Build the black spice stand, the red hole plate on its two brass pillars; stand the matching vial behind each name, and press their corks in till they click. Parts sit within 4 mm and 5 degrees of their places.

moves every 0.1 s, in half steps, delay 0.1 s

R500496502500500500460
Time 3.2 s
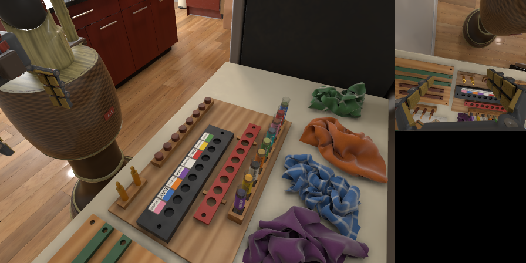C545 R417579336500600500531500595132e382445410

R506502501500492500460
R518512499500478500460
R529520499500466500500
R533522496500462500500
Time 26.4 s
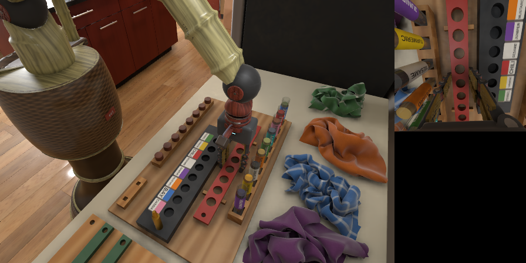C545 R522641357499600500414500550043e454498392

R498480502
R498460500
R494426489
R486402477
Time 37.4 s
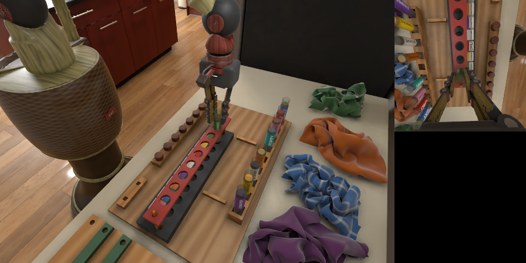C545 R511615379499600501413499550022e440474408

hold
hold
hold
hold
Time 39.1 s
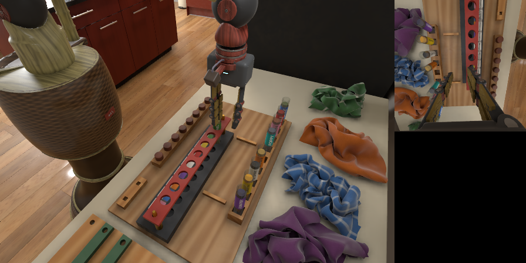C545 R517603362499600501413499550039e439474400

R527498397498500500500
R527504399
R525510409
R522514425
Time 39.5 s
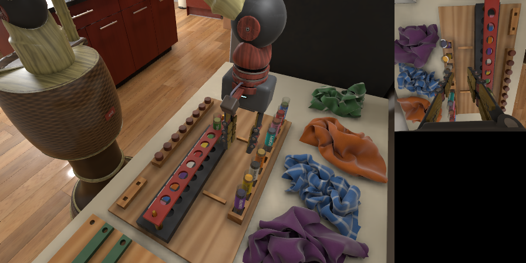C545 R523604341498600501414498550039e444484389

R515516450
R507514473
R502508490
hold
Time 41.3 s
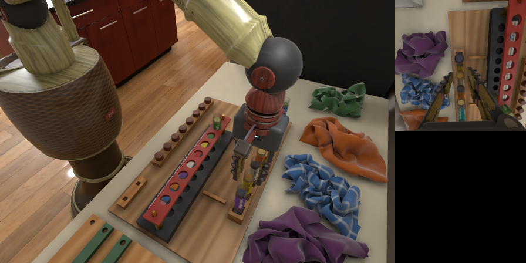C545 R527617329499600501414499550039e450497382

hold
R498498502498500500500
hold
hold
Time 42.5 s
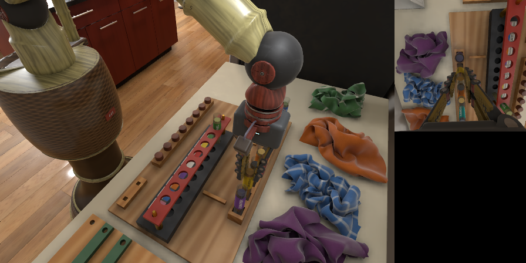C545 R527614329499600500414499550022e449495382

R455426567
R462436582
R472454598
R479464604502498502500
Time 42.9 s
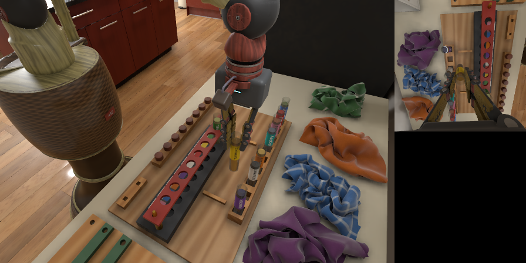C545 R519598343500600500414500550022e440479391

R474478607
R467488604
R455500589
R453510569
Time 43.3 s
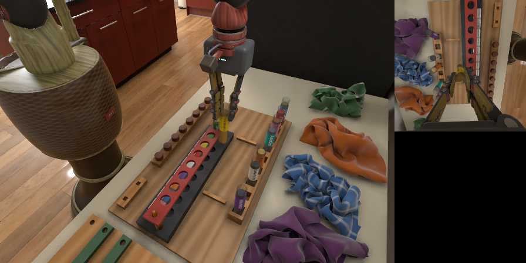C545 R513594363499600500413500550022e434469402

R460516539
R474518520
R489512506
hold
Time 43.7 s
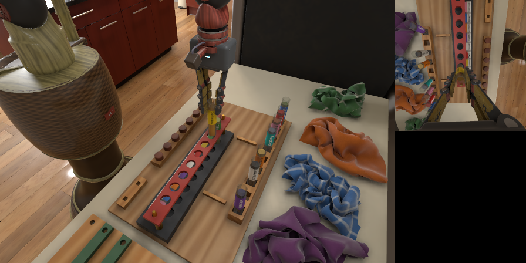C545 R507598371499600500413499550022e430465407

hold
hold
hold
hold
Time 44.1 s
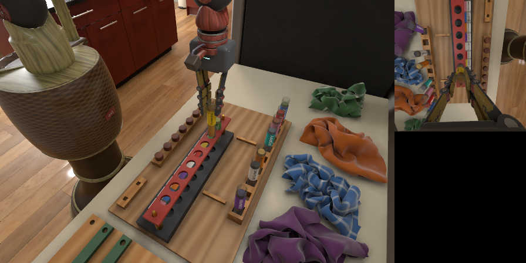C545 R507598371499600500413499550022e430465407

hold
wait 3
R496496497
hold
hold
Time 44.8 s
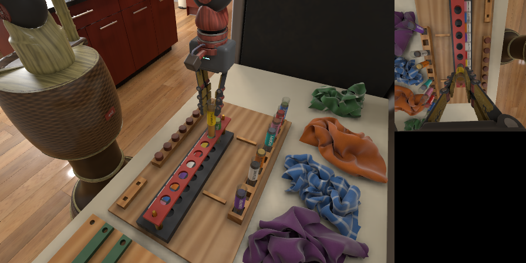C545 R506598371499600500413499550022e430465407

hold
R499500504
R499506506
R497522504
R498540502
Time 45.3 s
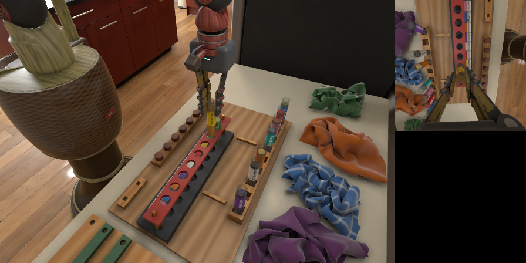C545 R507599371499600500413499550022e431466407

R498558500
R498566500
R498562500
R498550500
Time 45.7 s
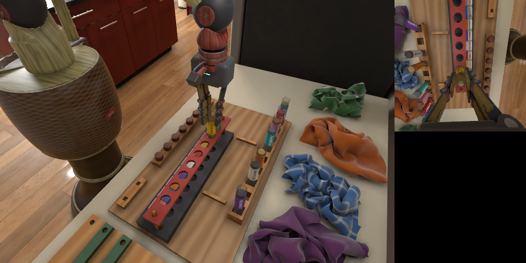C545 R507610371499600501413498550022e435471405

R498530500
R498518500500500498517
hold
hold
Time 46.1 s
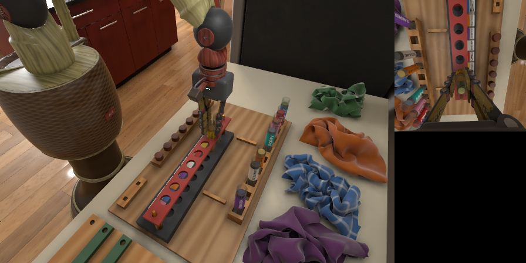C545 R507617371499600501413499550022e438474403

hold
hold
hold
hold
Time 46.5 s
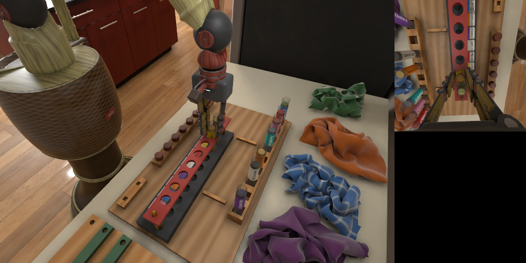C545 R507618371499600501413499550034e439475403

hold
hold
R498498500
hold
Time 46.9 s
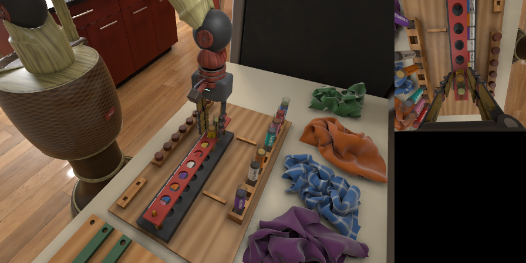C545 R507618371499600501413499550039e438475403

hold
hold
R498456500
R504418501
R539412511
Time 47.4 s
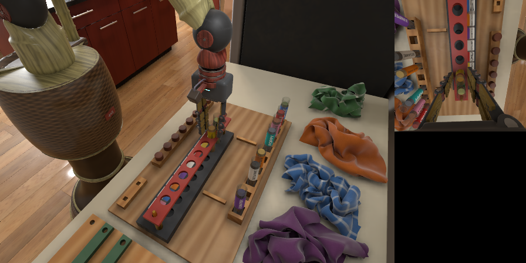C545 R506617371499600501413499550039e438474403

R574444526
R605474536
R615488538500502502500
R613496537
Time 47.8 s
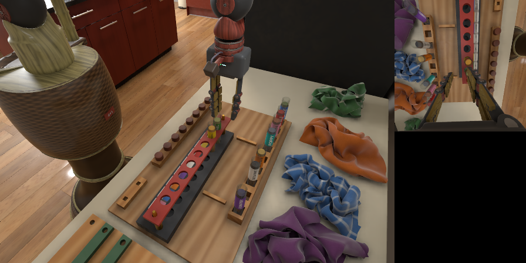C545 R519604375499600500413499550039e440473407

R609496537
R607498536
R605504536
R598512532
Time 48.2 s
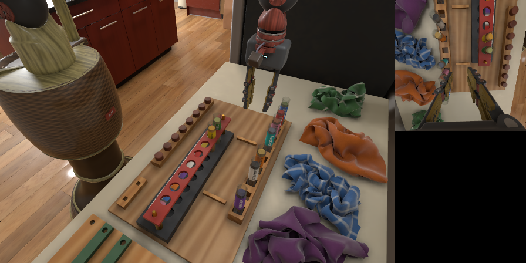C545 R540604381498600500414498550039e454484410

R584516528
R558516519
R533514510
R512508502
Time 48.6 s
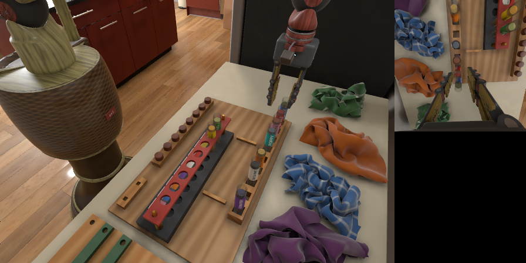C545 R560607388498600500414498550039e465498412

hold
hold
hold
hold
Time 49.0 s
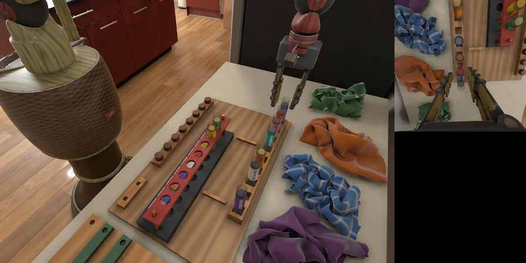C545 R562609388499600500414499550039e466500412

hold
hold
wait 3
R494520499
R494544499
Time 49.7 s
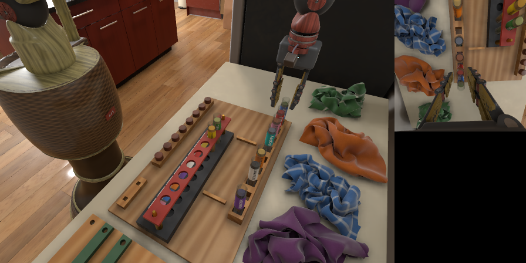C545 R562609388499600500414499550039e466500412

R494556499
R498542498500500500476
R496522499
R494508499
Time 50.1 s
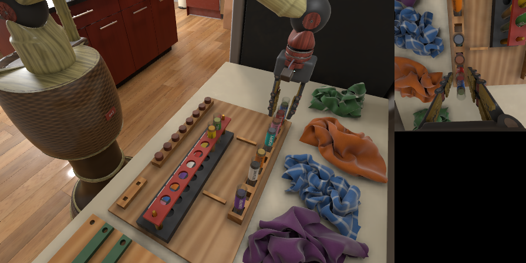C545 R562619388498600500414498550039e468505411

R496496499
hold
hold
hold
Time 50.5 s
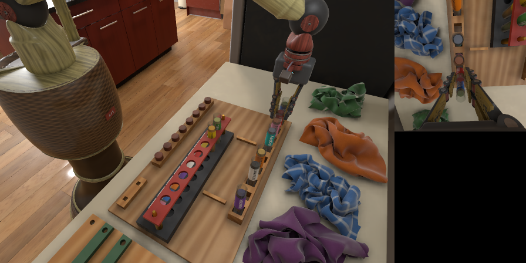C545 R561620388499600500414499550025e468506411

hold
hold
hold
R496464499500500498490
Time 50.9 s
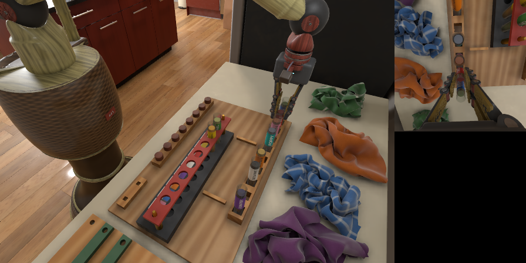C545 R561620388498600500414499550022e468506411

R492430499
R466404498
R434410494
R409424477
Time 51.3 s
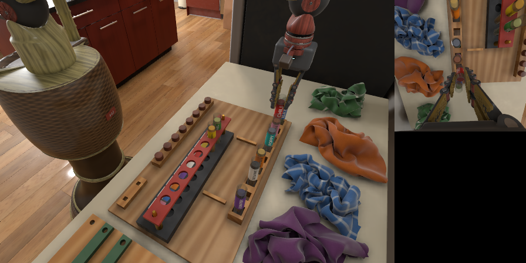C545 R558607388500600500414500550022e464497412

R400442457
R397460440
R401470431499498504500
R400476426
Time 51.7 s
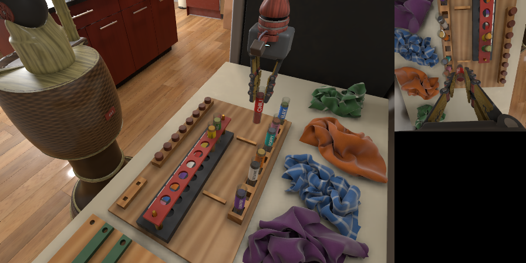C545 R539596380500600500414500550022e450480410

R400480426
R395486430
R392492437
R394502456
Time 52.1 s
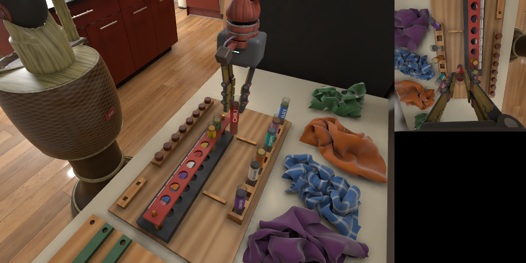C545 R519593366500600500413500549022e438470405

R405508474
R432516493
R459518503
R482514507
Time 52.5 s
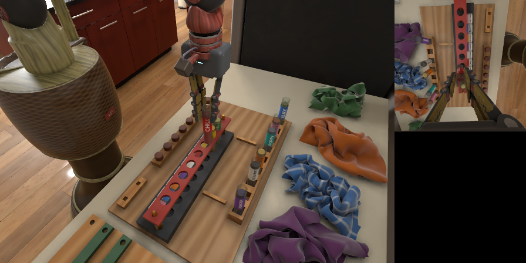C545 R502596361499600500413500550022e428465403

hold
hold
hold
hold
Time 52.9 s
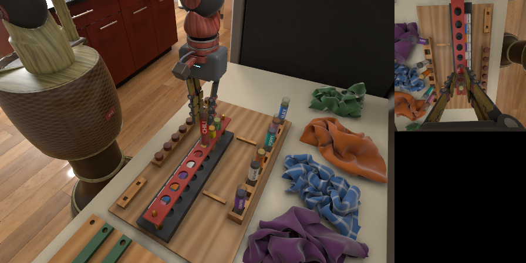C545 R501597362499600500413499549022e428465403

hold
hold
R500498502
hold
hold
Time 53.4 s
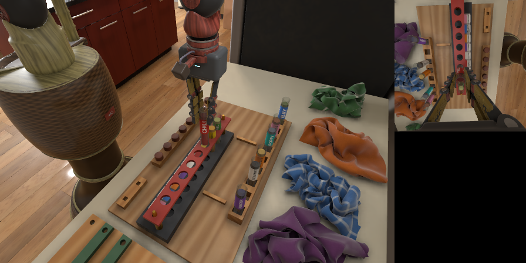C545 R501597362499600500413499549022e428465403

hold
R498498502
R499504504
R499522504
R500542502
R500560500
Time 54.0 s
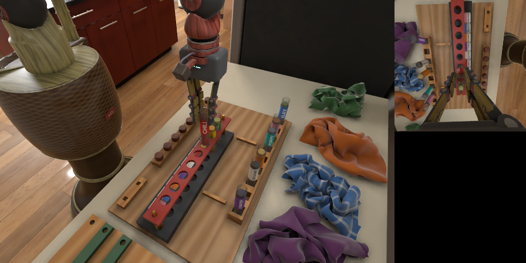C545 R501599362499600500413499549022e429466403

R500566500
R498562500
R498550500500500498500
R496532501
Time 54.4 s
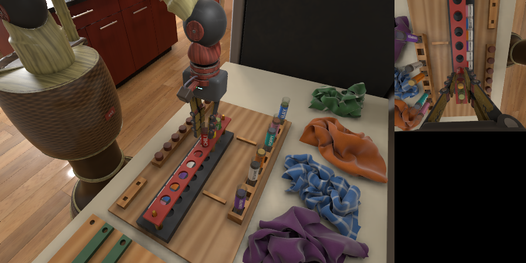C545 R502612362498600500413498549022e434472400

R496520501500500498517
hold
hold
hold
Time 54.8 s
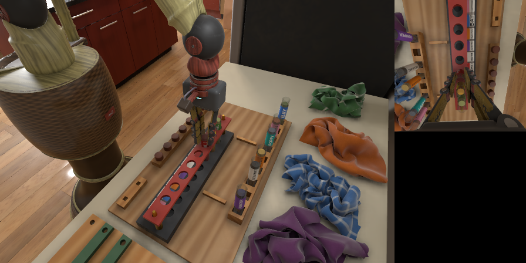C545 R501617362499600501413499549022e435474399

hold
hold
hold
hold
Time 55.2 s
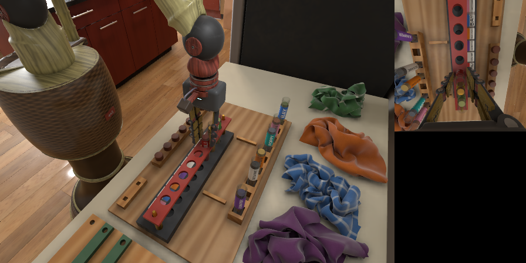C545 R501618362499600501413499549035e436475399

hold
hold
R500458500
R505422497
R528412479
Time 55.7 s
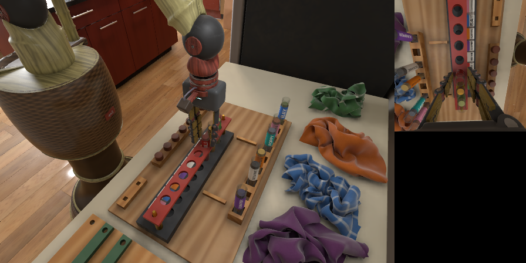C545 R501616362499600501413499549039e435474399

R552442461
R576470443500502502500
R583490438
R583498438
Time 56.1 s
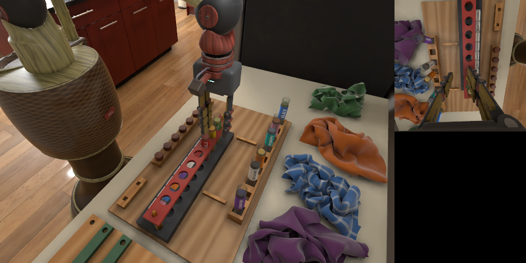C545 R511603355499600500413499550039e436473398

R578502441
R567506447
R555514457
R536516472
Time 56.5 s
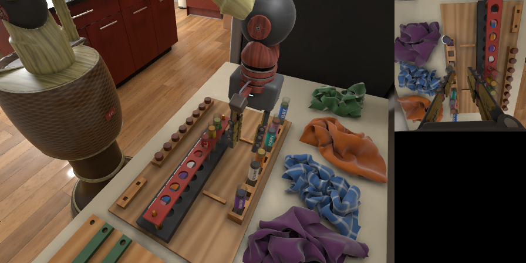C545 R527604343498600501414498550039e447486391

R521516486
R507508495
hold
hold
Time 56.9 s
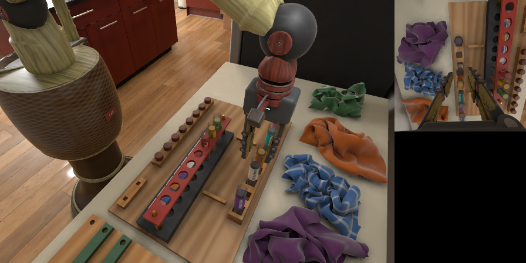C545 R533608339498600500414498550039e451493388

hold
hold
R500524502
R500546500
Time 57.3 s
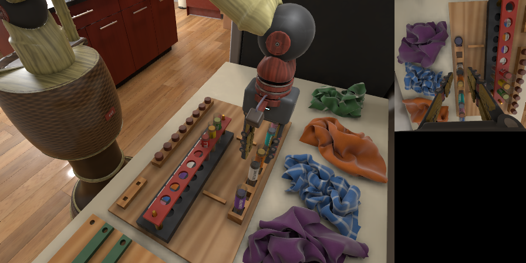C545 R533608339499600500414499550039e451492388

R498558502
R500544500500500498476
R498526502
R496508501
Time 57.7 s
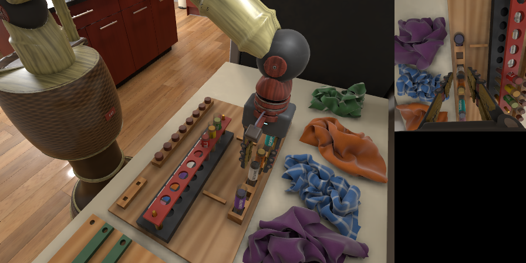C545 R533618339499600500414499550039e453498386

hold
hold
hold
hold
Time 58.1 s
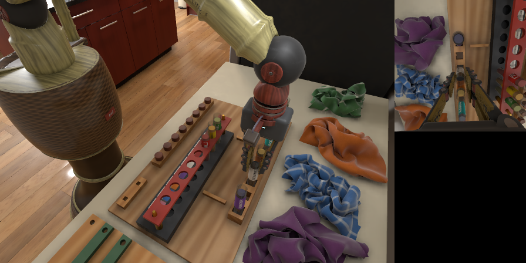C545 R533619339499600500414499550023e453498386

hold
hold
R498464502498500500490
R493432503
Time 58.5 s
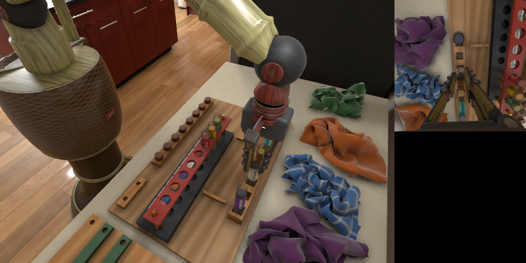C545 R533620339499600501414499550022e453498386

R475404514
R446408527
R423416532
R410430534
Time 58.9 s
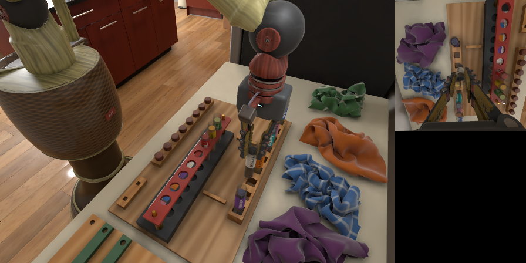C545 R528605341500600499414500550022e447486390

R402450535502498502500
R398468536
R404490537
R416506535
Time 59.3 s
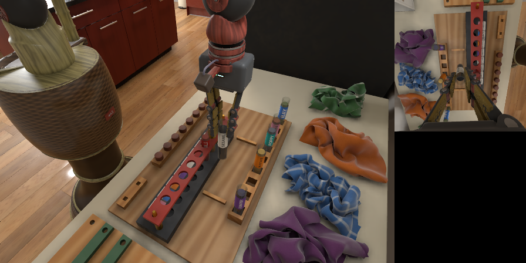C545 R510594348500600499413500549022e432470396

R442518528
R466518516
R486512508
R493504503
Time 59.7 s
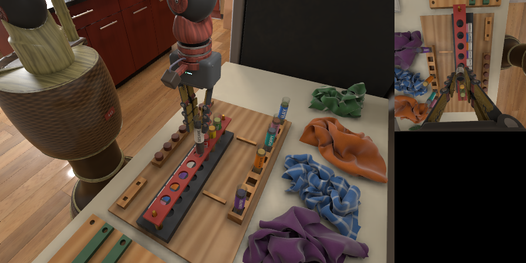C545 R497597353499600500413500549022e426465400

hold
hold
hold
hold
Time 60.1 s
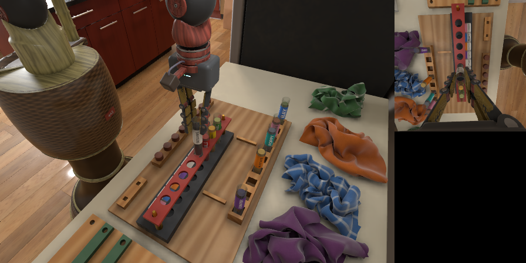C545 R497598354499600500413499549022e426465400

hold
R499500504
R499506506
R497522504
R498538502
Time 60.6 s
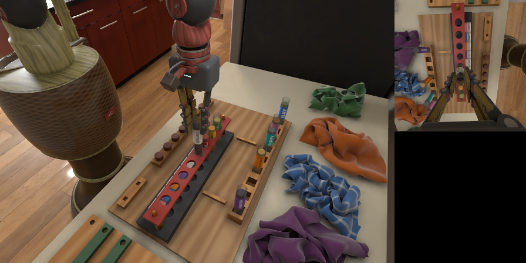C545 R497598354499600500413499549022e426465400

R498558502
R500564502
R498562502
R498548500
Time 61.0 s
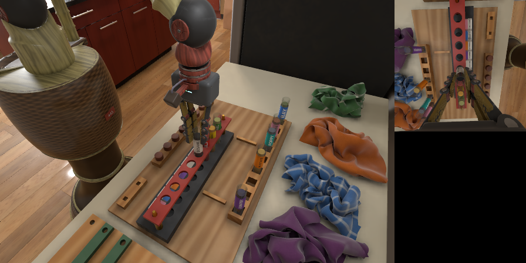C545 R497607354499600500413499549022e430471397

R498534502
R498518502500500498517
R498506502
hold
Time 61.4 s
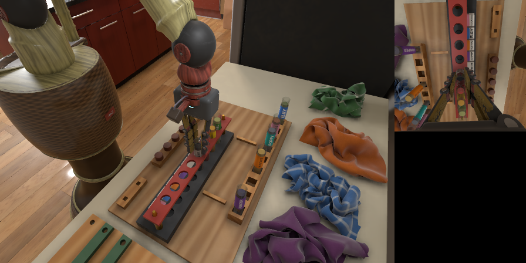C545 R497617354499600500413499549022e433474395

hold
hold
hold
hold
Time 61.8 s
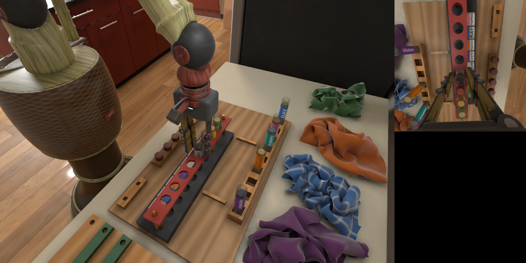C545 R497618354499600500413499549039e433475395

hold
hold
R500456500
R503420496
